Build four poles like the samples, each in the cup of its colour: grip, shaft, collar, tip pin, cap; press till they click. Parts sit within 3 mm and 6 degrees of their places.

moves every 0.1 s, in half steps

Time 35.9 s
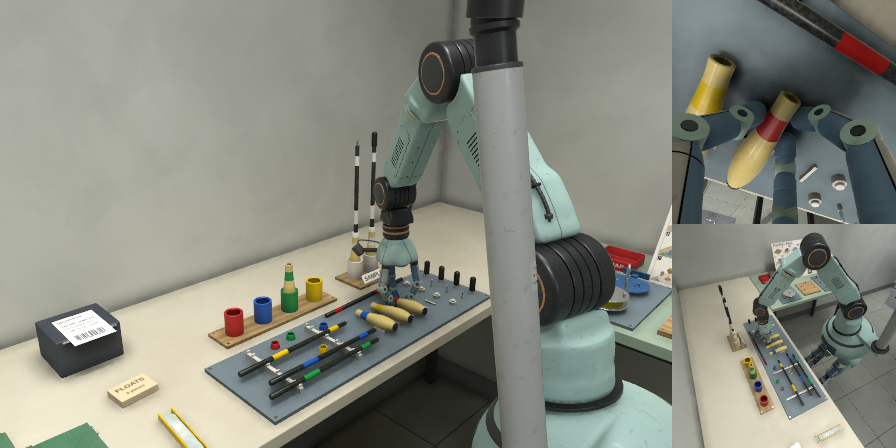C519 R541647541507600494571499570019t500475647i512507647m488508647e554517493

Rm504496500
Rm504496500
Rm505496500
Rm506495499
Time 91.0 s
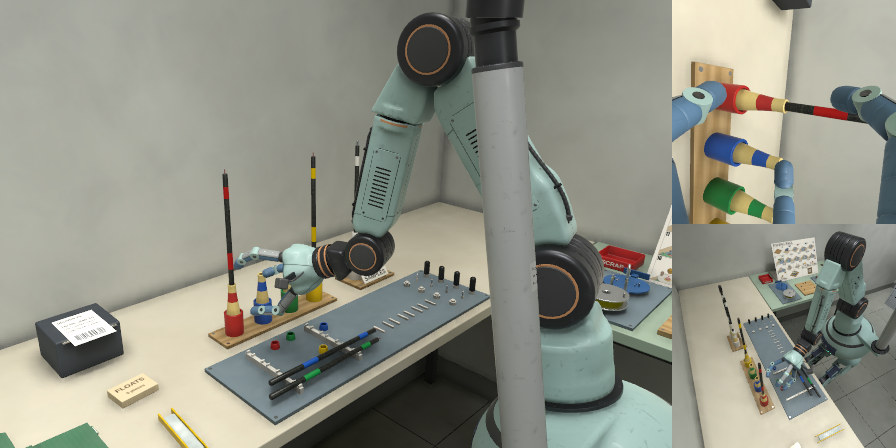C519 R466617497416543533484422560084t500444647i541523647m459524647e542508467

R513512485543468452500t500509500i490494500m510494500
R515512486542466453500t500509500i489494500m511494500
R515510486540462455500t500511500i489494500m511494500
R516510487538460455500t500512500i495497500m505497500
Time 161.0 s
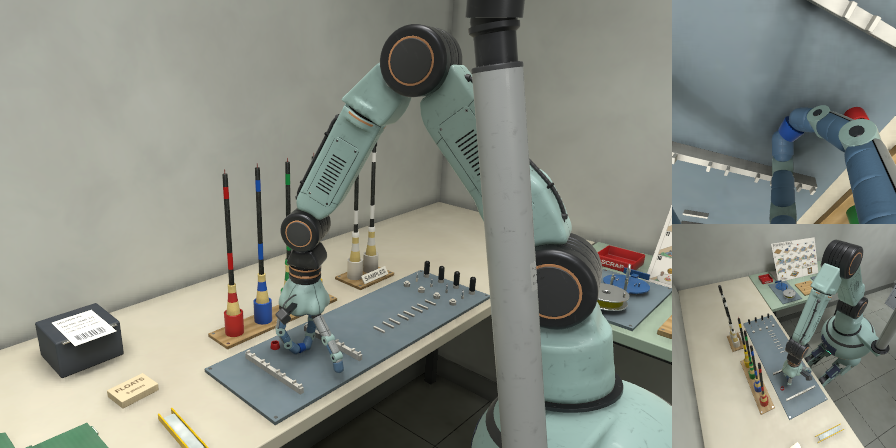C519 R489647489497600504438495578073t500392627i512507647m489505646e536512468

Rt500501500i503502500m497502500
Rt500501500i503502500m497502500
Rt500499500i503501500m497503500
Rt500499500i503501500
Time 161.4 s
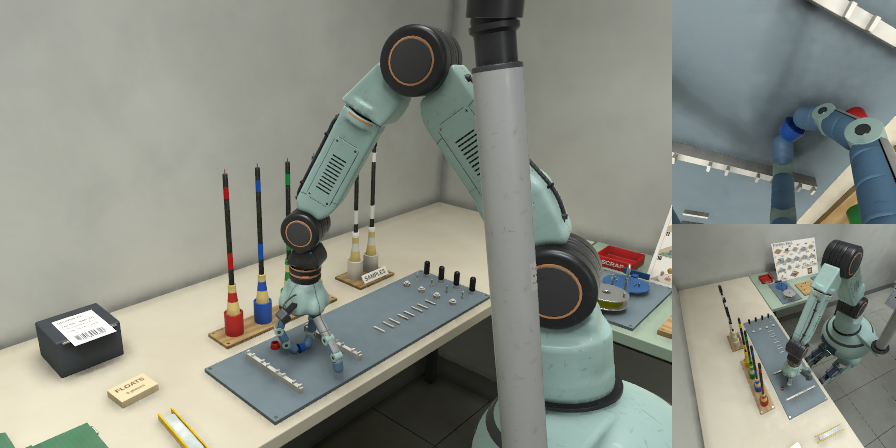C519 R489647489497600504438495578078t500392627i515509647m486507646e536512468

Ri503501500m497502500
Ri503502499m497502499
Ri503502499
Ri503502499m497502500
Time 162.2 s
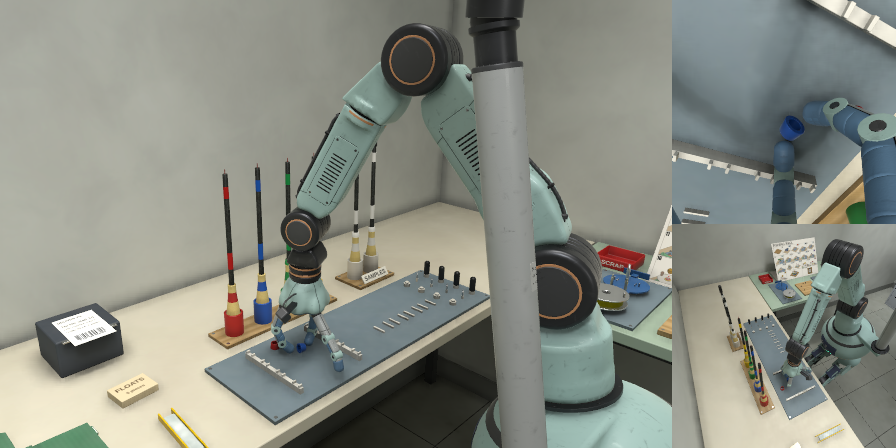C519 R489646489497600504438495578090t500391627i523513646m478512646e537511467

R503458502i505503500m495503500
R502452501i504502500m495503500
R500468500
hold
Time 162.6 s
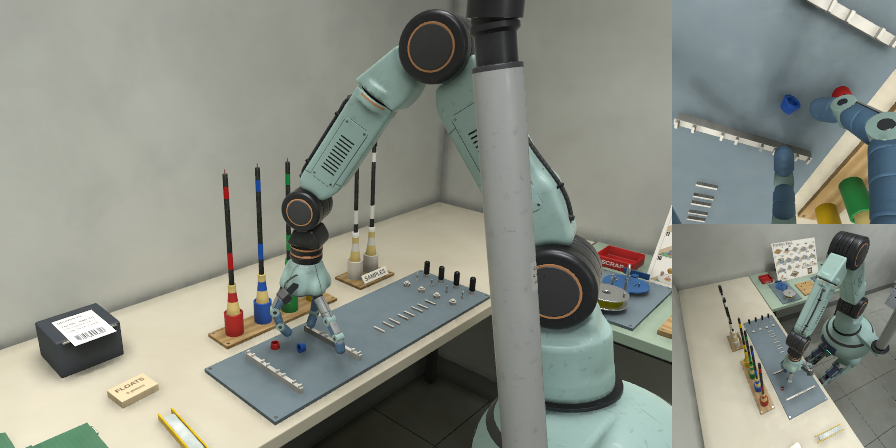C519 R490637489497600504438495578098t500391627i527516646m473516646e542507465

hold
hold
R500498500
Rt500504503i506504502m494504502
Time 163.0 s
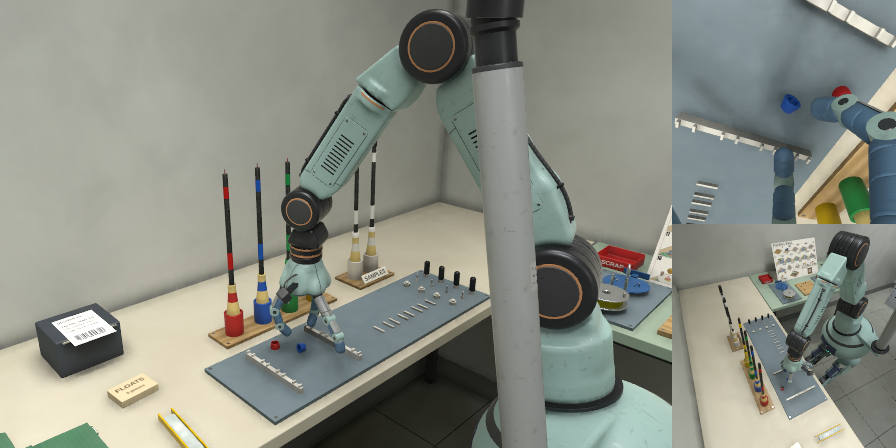C519 R490637489497600504438495578099t500391627i528516646m472516646e542507465

Rt500512510i520512504m480512504
Rt500520516i534520503m466520503
Rt500522515i537521498m463521498
Rt500516510
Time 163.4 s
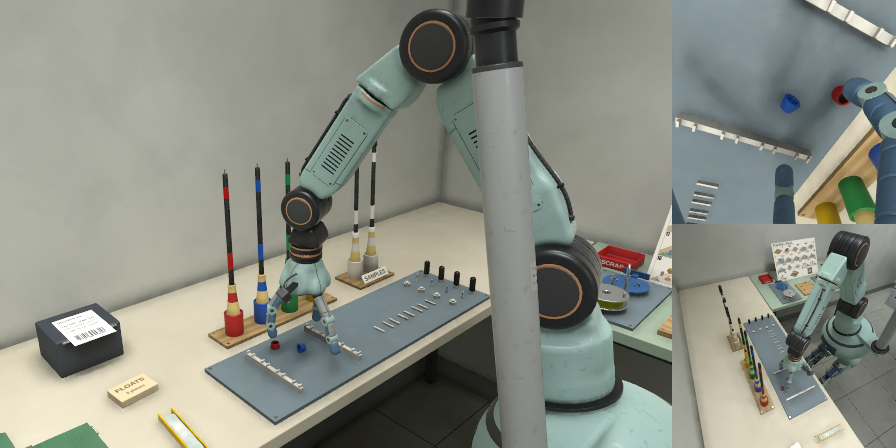C519 R490637489497600504438495578133t500409642i557533651m443533651e543507465

Ri514508496
hold
hold
R500500500501492498500t500506500i495497500m505497500
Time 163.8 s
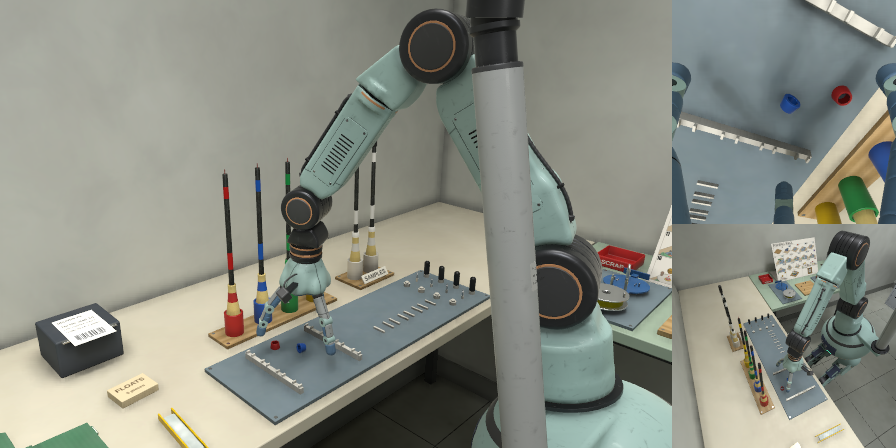C519 R490637489497600504438495578142t500417647i571541647m430540647e543507465

R501500498501484498500t500513500i490494500m510494500
R501500498500476500500i490494500m510494500
R500498500501470498500t500510499i491495499m509495499
R500498500501462498500t500506499i491495499m509495499
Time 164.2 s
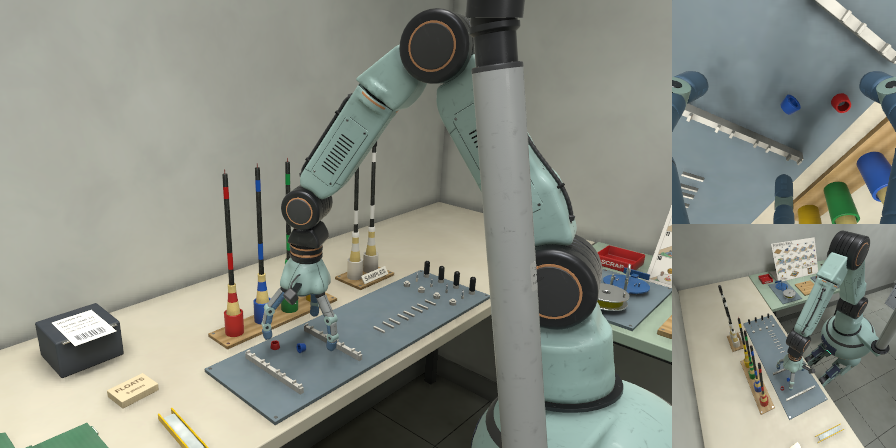C519 R490637489498600504425495566122t500431647i560535647m441534647e543507465

R500498500501454498500t500505500i490495500m510495500
R500496500501448498500t500505500i490494500m511494500
R500496500499446497500t500507500i489494500m511494500
R500498500501446496500t500508500i490494500m510494500
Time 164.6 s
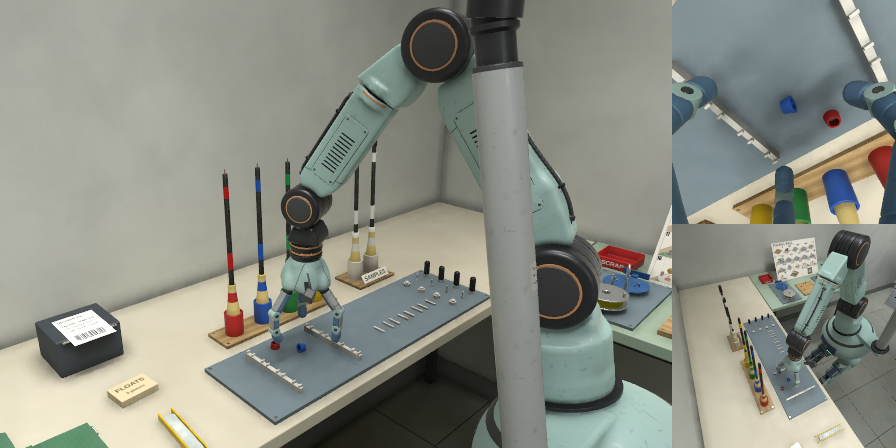C519 R490636489497600503406496534099t500438647i548528647m453528647e543507464

R500498500502448497500t500509500i490494500m510494500
R498496499501448498500t500508500i490494500m510494500
R500496500501446498500t500509500i490494500m510494500
R500496500501446498500t500509500i490494500m510494500
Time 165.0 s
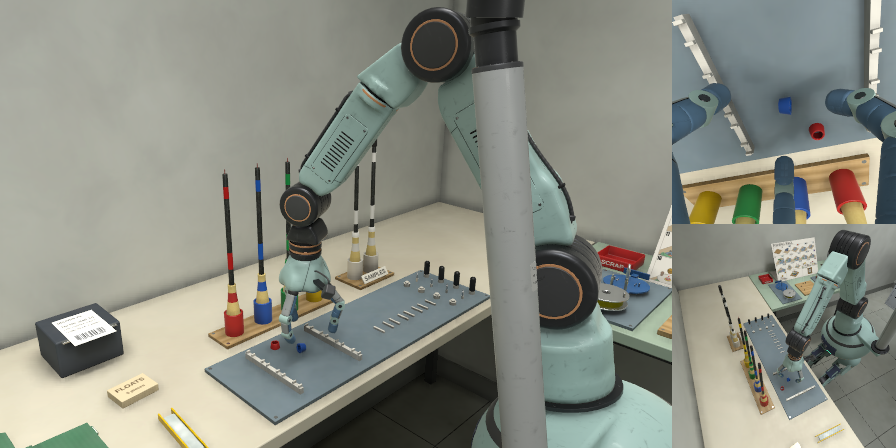C519 R490635489498600504400498494074t500448647i537521647m464521647e543506464

R500498500499446497500t500511500i490494500m509495500
R500498500499446497500t500512500i496497500m504497500
R500496500501446498500t500512500i496498500m503498500
R501496498501446498500i499500500m500499500
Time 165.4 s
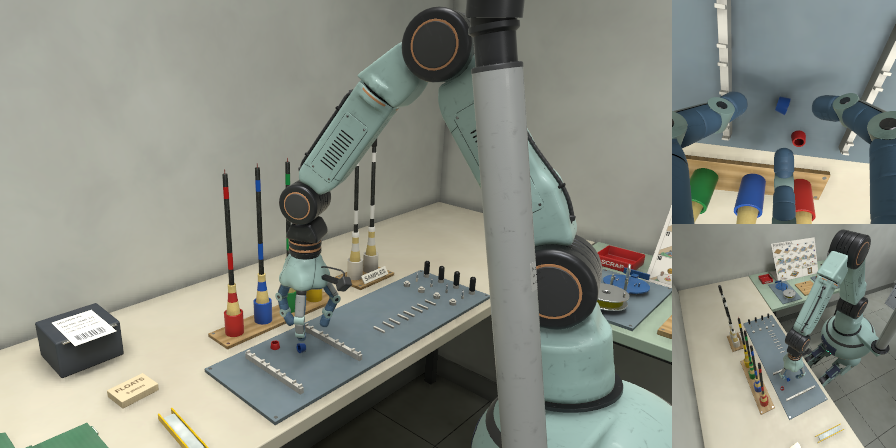C519 R490635489498600503411500455054t500462647i529516647m472516647e544506464

R501498498501446498500t500502499i493496498m507496498
R500498500499446497500t500504500i499499500m501499500
R500496500499448497500t500503499i496498499m504498499
R500496500500448500500t500508499i493496498m507496498
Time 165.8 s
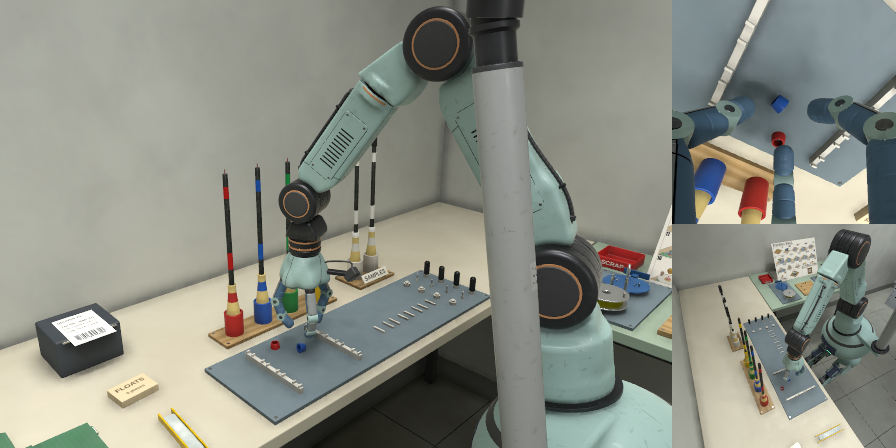C519 R490634488499600502436501423045t500467646i525515646m475514646e544506464

R500496500500446500500t500501500i499500500m501500500
R500498500501446498500t500504499i496497499m504498499
R500498500501446498500t500498501i505503502m495503502
R501498498498446499500t500499501
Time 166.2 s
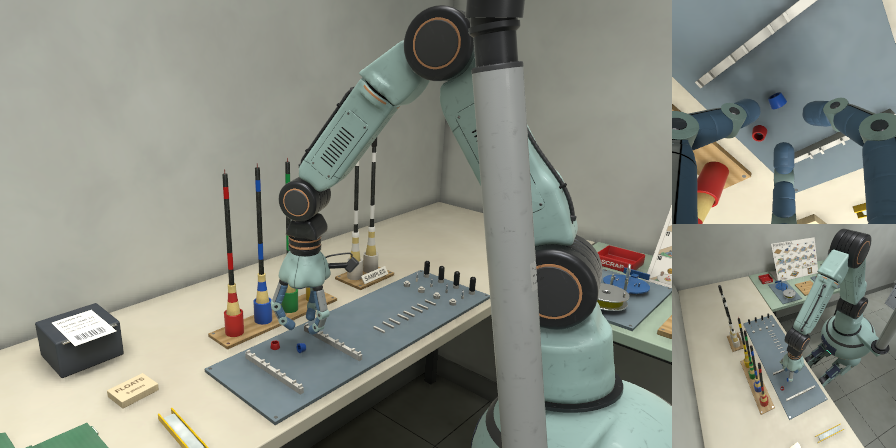C519 R490633488499600502472501404037t500471645i522513645m478513645e544506464

R500498500498446499500
R500498500501446498500
R500500500501446498500
R500500500500446500500
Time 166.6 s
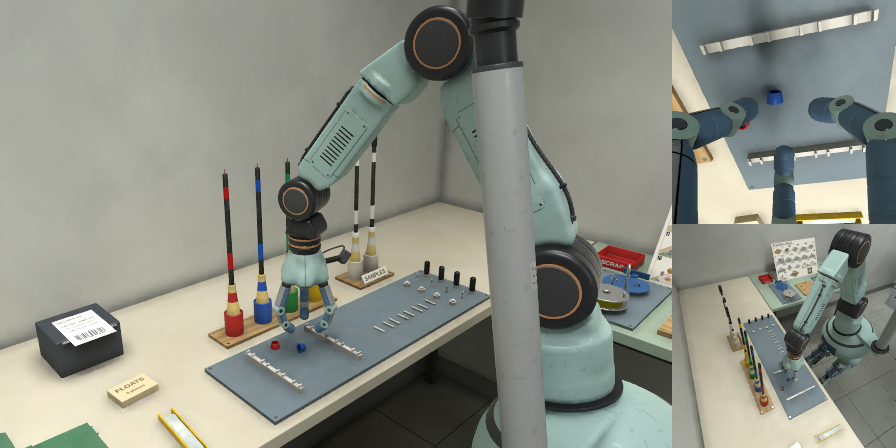C519 R490633488499600501513501401045t500469647i526515647m474515647e544506464

R500502500498448499500
R500504500498452499500
R500506500500456500500
R500510500500464500500
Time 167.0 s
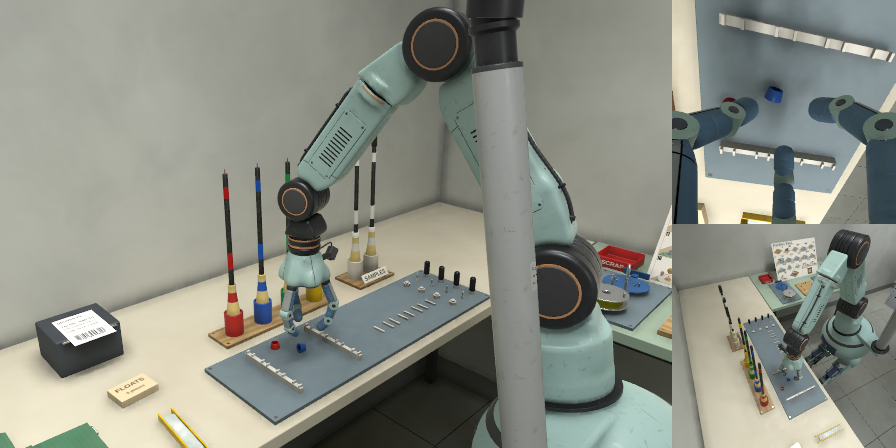C519 R490634488500600500548500412045t500469647i526515647m474515647e544506465

R501512498500472500500
R500518500500482500500
R500524500500492500500
R500518500
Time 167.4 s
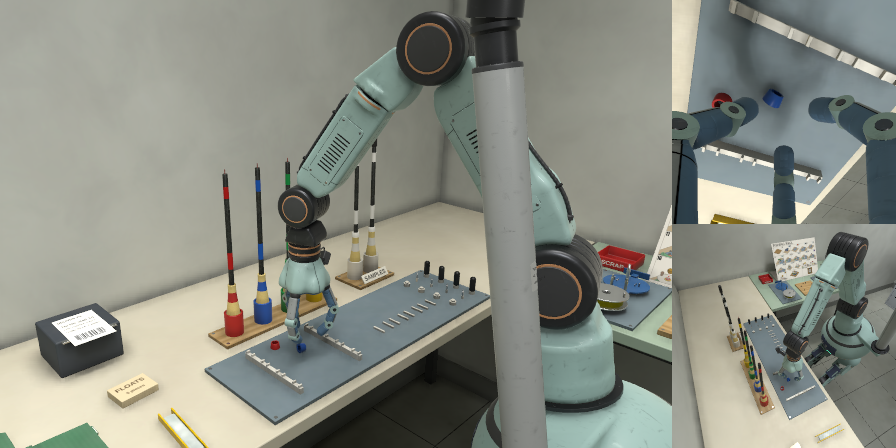C519 R490638488500600500560500420045t500469647i526515647m474515647e541508466

hold
hold
hold
Ri497498501m503498501
hold
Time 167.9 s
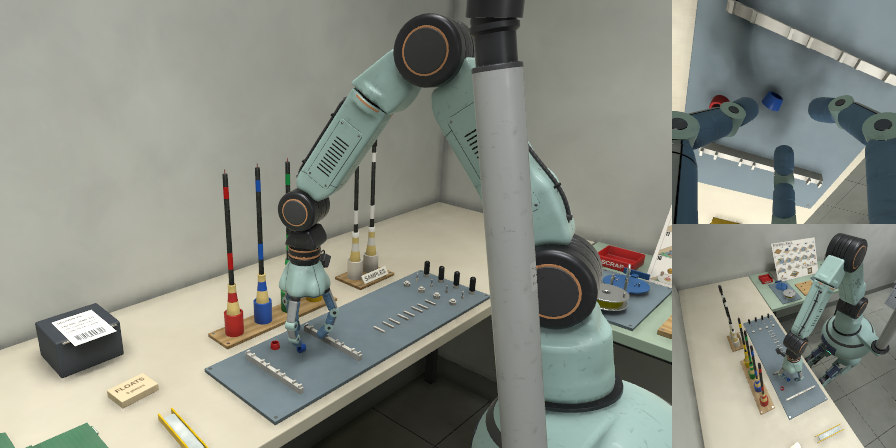C519 R490638488500600500560500420044t500469647i526515647m475515647e541508466

hold
Ri497498501m503498501
Ri497498501m503498501
Ri497498501m503498501
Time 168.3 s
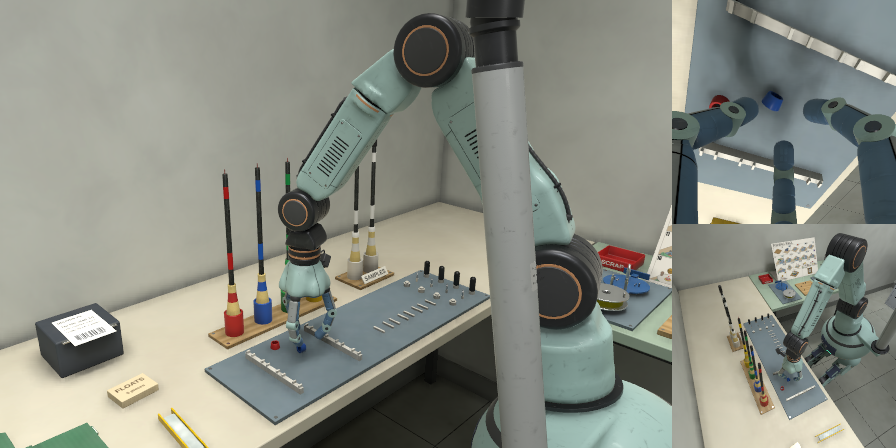C519 R490638488500600500560500420038t500469647i522513649m478512649e541508466

Ri497498501m503498501
Ri497498501m503498501
Ri497498501m503498501
Ri496498500m504498500
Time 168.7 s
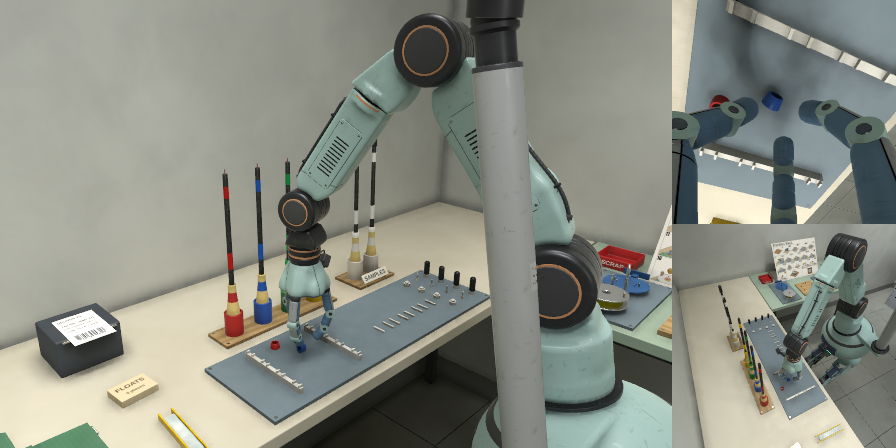C519 R490638488500600500560500420033t500469647i519511650m481510650e541508466

Ri495498499m505498499
Ri495497499m505497499
Ri493496497m507496497
Ri495497499m505497499
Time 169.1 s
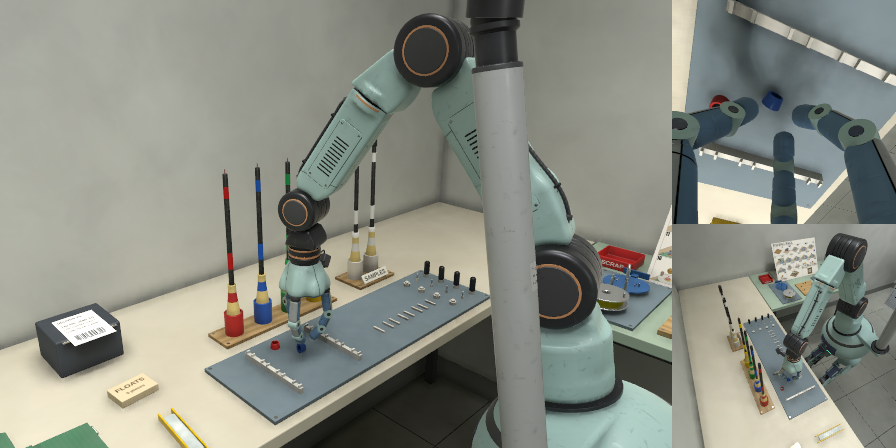C519 R490638488500600500560500420024t500469647i513507648m487507648e541508466

Ri495497499m505497499
Ri496498499m504498499
Ri496498499m504498499
hold
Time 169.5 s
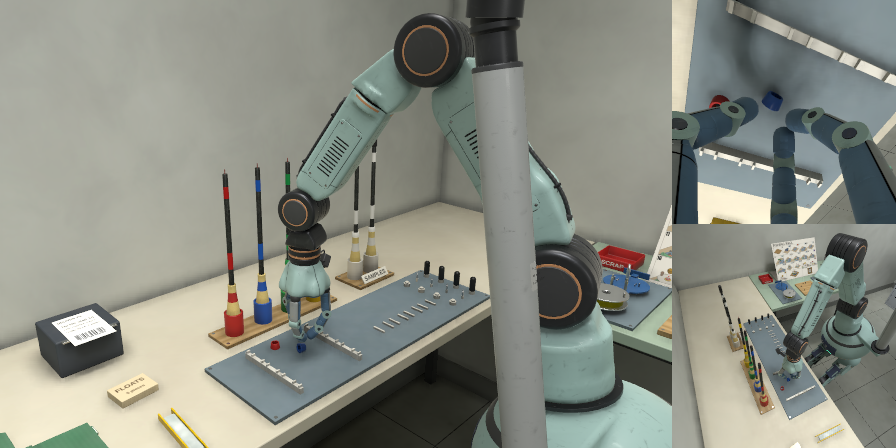C519 R490638488500600500560500420017t500469647i508505647m492505647e541508466

hold
hold
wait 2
R498512499501502498500
R498526499501504498500
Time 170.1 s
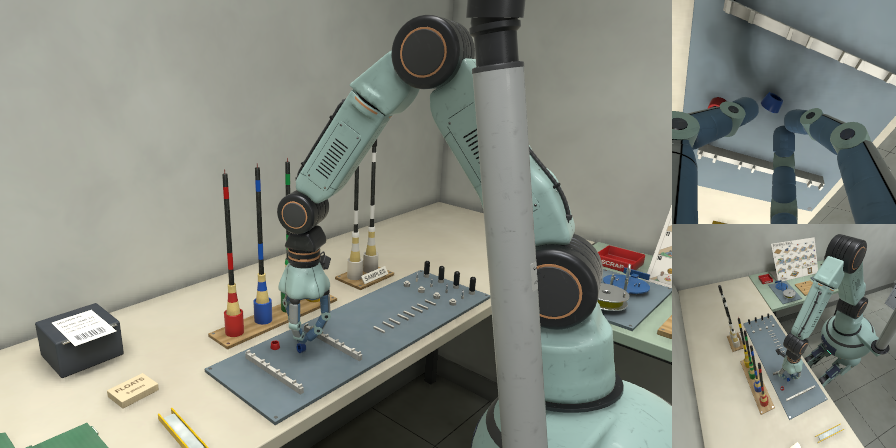C519 R490639488500600500560500420016t500469647i508505647m493504647e540509466

R498530499
R501530498
R501524498
R501520498
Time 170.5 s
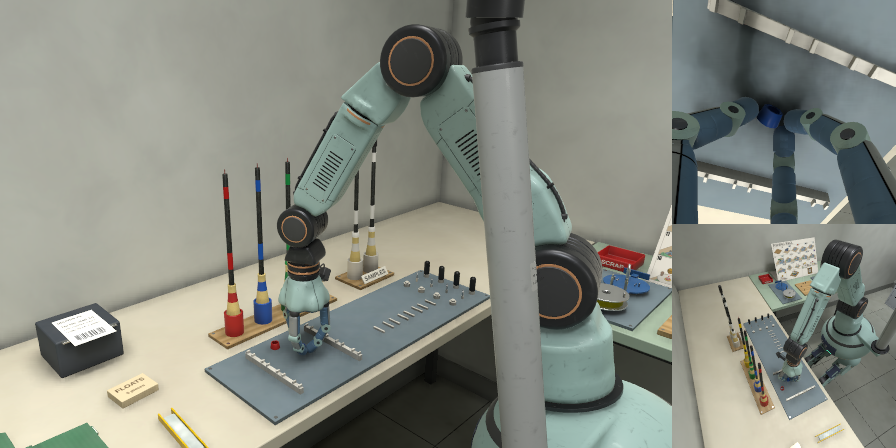C519 R490646488501600500559500419016t500469647i508505647m493504647e536512468

R500510500
hold
hold
R500500500t500505500i496497500m504498500
hold
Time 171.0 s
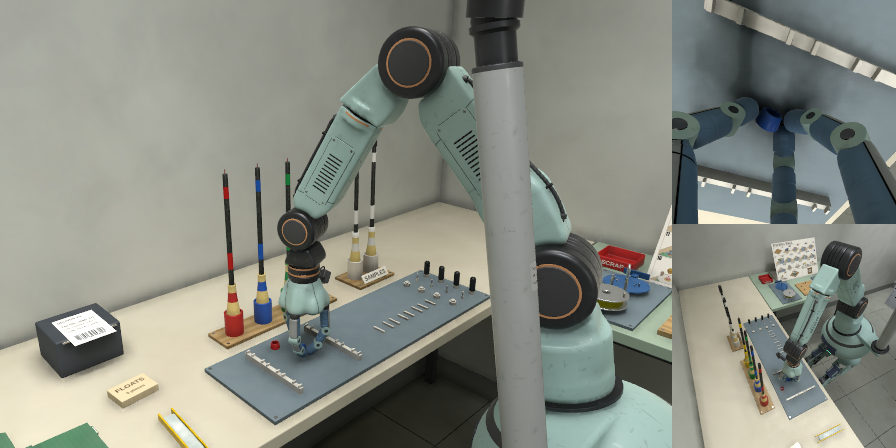C519 R490647488501600500559500419015t500470647i507504647m493504647e535513468

Rt500506500i496498499
Rt500502499i496498497m504498497
Rt500505497i492496494m508495494
Ri491495494m509495494
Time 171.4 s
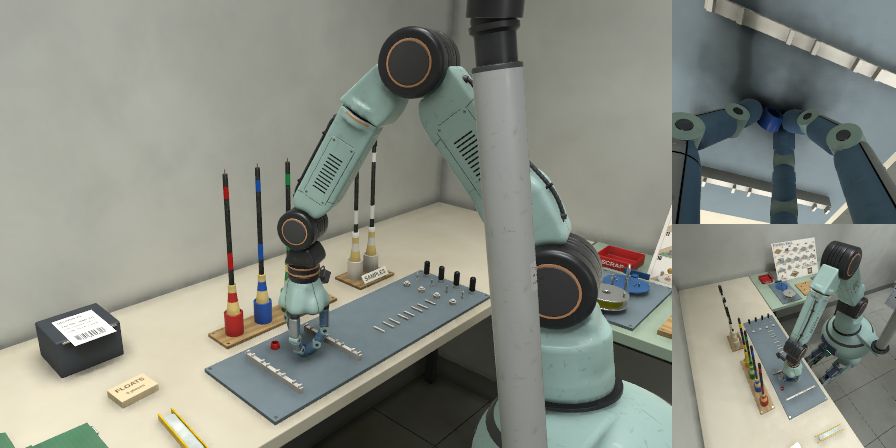C519 R490647488501600500559500419012t500472647i506503647m494503647e535513468

Rt500506498i491495495m509495495
hold
Rm509495495
hold
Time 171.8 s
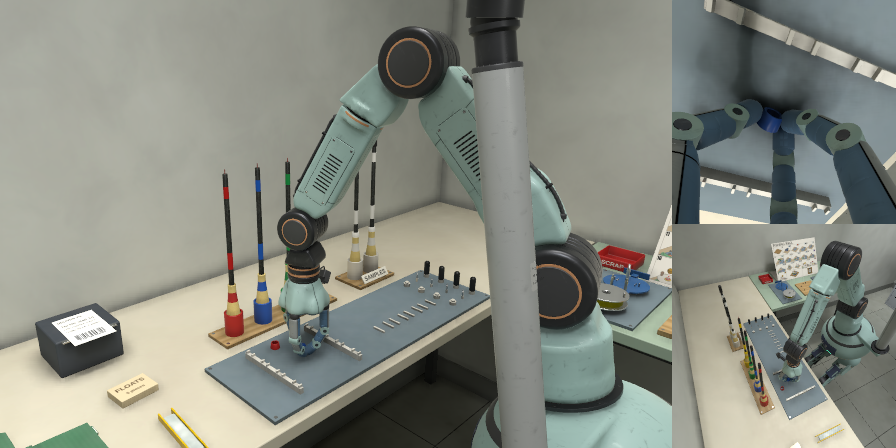C519 R490647488501600500559500419011t500472646i506502647m494503647e535513468

hold
R500478500
R499452502504498501500
R495426511518486505500
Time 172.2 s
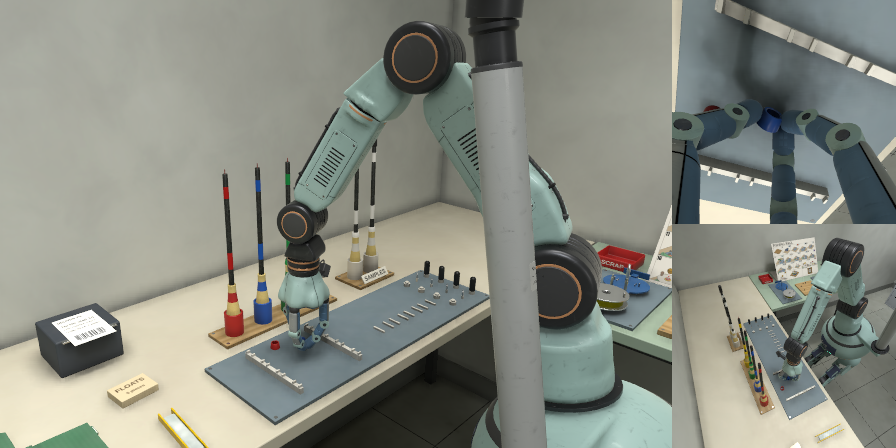C519 R490642488500600501559501419011t500472646i506502647m494503647e538510467

R491412523533474508500
R489406531545466509500
R484404535550462508500
R481400538556458507500
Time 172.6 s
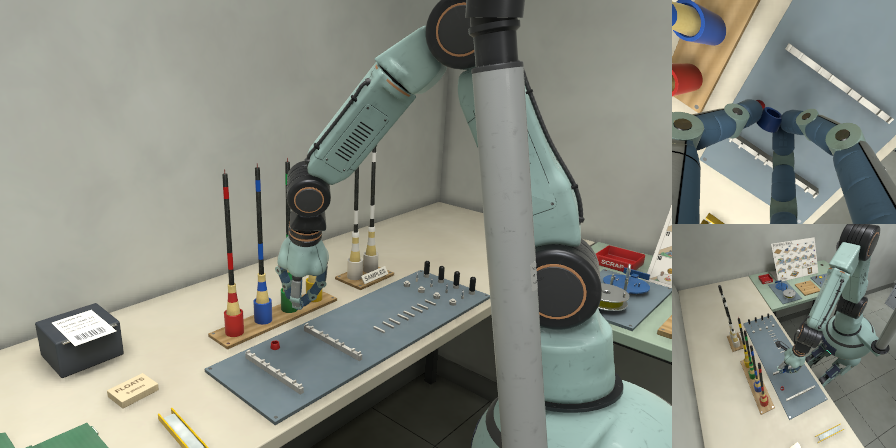C519 R487622495491595531576527440011t500472646i506502647m494503647e552501458

R481398538560458505500
R482398536563460504500
R480396537564462502500
R480396537565462501500
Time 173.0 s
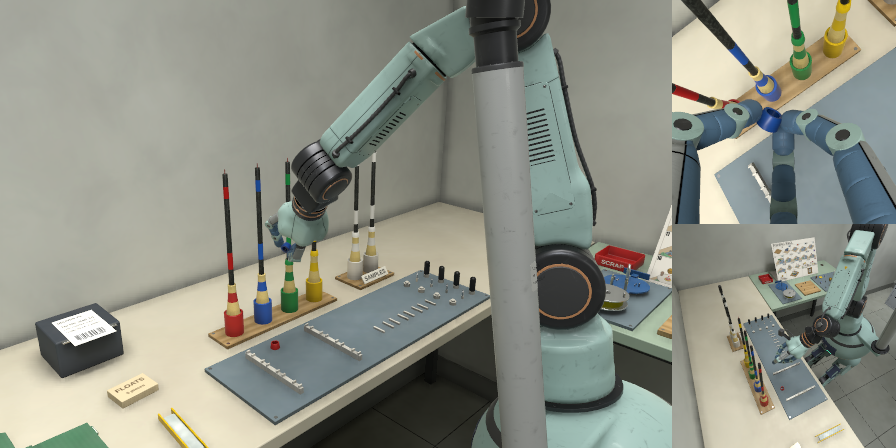C519 R483599504474572564587547482011t500472646i506502647m494503647e564496453

R481398535568464500500
R482400534570468497500
R480404533570472497500
R479408531571474495500
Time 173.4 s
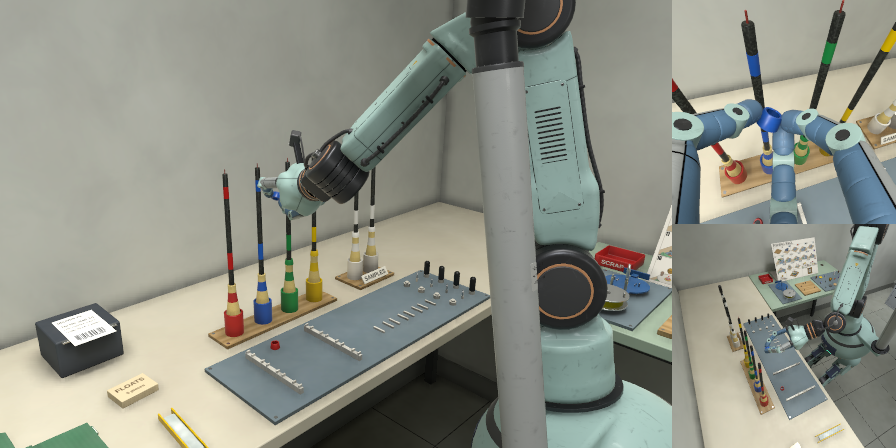C519 R478575512456535583586542528011t500472646i506502647m494503647e569495451

R477414533571476492500
R475430534567480487500
R472448534561484486500
R471474531550486488500
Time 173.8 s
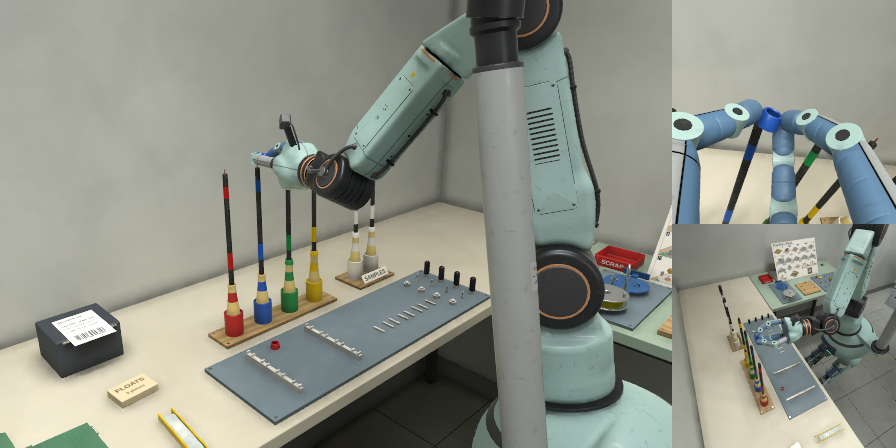C519 R472558519444499583582514555011t500472646i506502647m494503647e565496453

R476496525536490490500
R485514514521496495500
R493524507
R499518502503500499500
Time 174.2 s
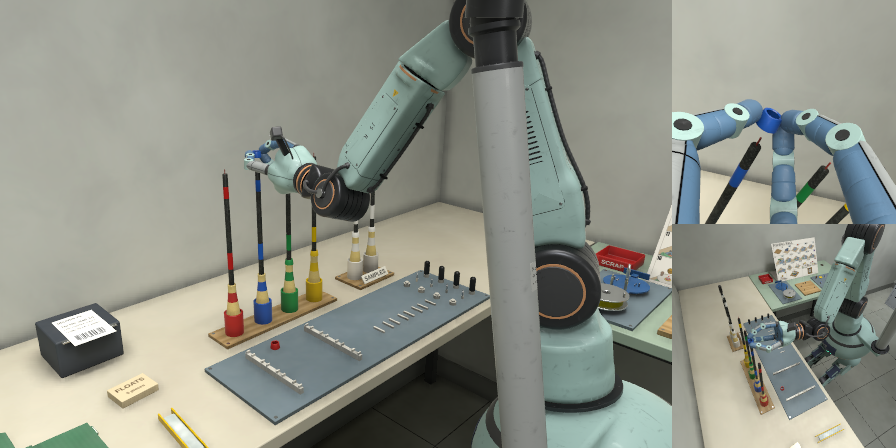C519 R469559522440488579580501560011t500472646i506502647m494503647e557498456

R502508501
Rt500504499i493497497m507497497
hold
R500502500498500499500
